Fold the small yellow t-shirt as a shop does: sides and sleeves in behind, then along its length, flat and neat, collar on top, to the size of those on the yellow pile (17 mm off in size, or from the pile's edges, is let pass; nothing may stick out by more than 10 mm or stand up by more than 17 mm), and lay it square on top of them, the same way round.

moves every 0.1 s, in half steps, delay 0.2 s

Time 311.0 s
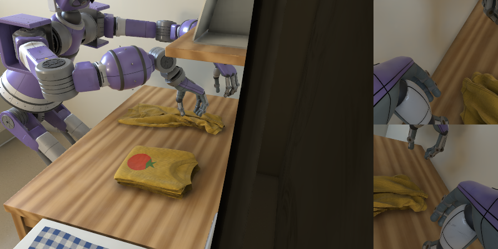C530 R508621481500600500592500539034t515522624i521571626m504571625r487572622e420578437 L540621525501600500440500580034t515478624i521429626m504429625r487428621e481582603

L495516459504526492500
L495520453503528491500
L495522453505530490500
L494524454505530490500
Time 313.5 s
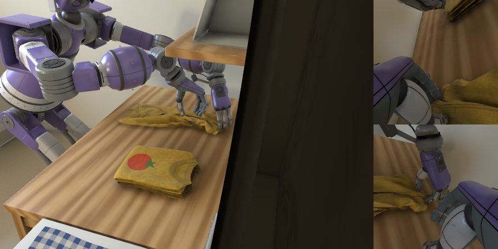C530 R508621481500600500592500539034t515522624i521571626m504571625r487572622e420578437 L538643503518598502488501599023t515473624i521435626m504434625r487433621e479593580

Lt500496500i500506500m500505500r500505500
L501500502t500495500i500506500m500505500r500505500
L501500502t500495500i500507500m500505500r500505500
Lt500495500i500507499m500505500r500505500
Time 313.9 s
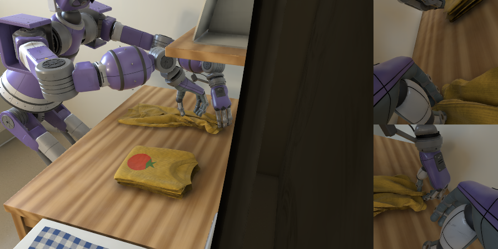C530 R508621481500600500592500539034t515522624i521571626m504571625r487572622e420578437 L538644504518598502488501599012t515468625i521442626m504440625r487439622e479593580

Lt500495500i500507499m500505500r500505500
Lt500494500i500507498m500505500r500505500
Lt500493500m500506500r500505500
Lm500506499r500505500
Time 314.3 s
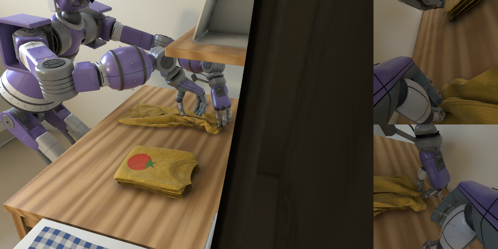C530 R508621481500600500592500539034t515522624i521571626m504571625r487572622e420578437 L538644504518598502488501599003t515464625i521448626m504446626r487445622e479593580

Lt500496498i500502499m500506499r500505500
Lt501480493i499510496m501505497r500504500
Lt503466485i498519492m501508495
Lt505456477i497525488m501511493
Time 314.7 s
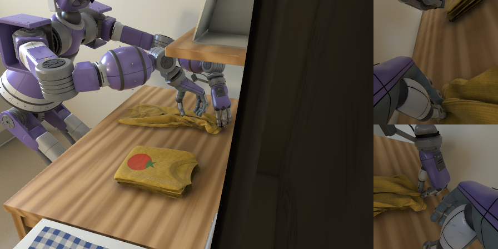C530 R508621481500600500592500539034t515522624i521571626m504571625r487572622e420578437 L538644504518598502488501599000t515465626i522448626m504450626r487451622e479593580

hold
Lm501511494
hold
L499496503
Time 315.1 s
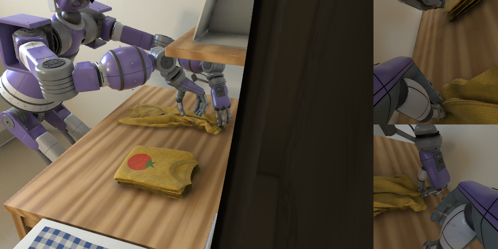C530 R508621481500600500592500539034t515522624i521571626m504571625r487572622e420578437 L538643504518598502488501599000t515463626i521448626m505450625r487453622e479593580

L499494504
L500488506
L500484506e506484511
L501478508e506482513
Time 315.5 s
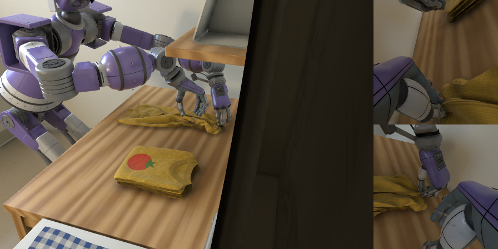C530 R508621481500600500592500539034t515522624i521571626m504571625r487572622e420578437 L538643505518598502488500599000t515463626i521448626m508450625r487453622e479593582

L500478513
R500500500 L500476513
L500476515
L500478515
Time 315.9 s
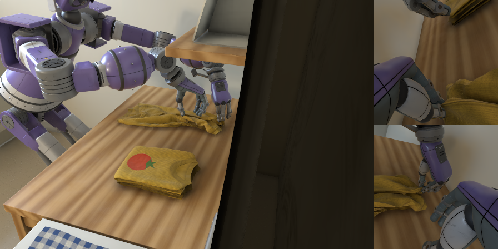C530 R508621481500600500592500539034t515522624i521571626m504571625r487572622e420578437 L538638507518598502488501599000t515463626i521448626m508450625r487453622e480590585

L500480515
L501480516
L502482520
L501484523
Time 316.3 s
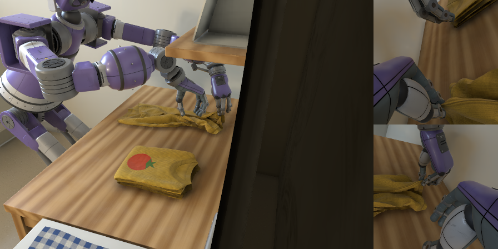C530 R508621481500600501592500539034t515522624i521571626m504571625r487572622e420578437 L538633510518598502488501599000t515463626i521448626m508450625r487453622e481588589

L503484528
L503482530
L504482532
L502484533
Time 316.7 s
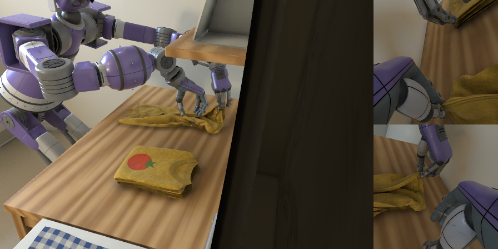C530 R508621481500600501592500539034t515522624i521571626m504571625r487572622e420578437 L539629516518598502488501599000t515463626i521448626m508450625r487453622e481587594

L502486533
L504486532
L503488530
L502490525
